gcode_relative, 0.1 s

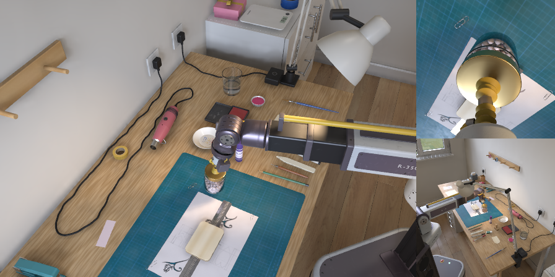R 620 -357 126, 19 -13 -97, -98 1 -19, 0. Camera 854 337 1061, -20 -65 -73, -94 33 -3

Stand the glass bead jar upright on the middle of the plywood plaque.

G91 G1 X12.6 Y20.5 Z0.3 A0.5 B0.3 C1.1 S0.0
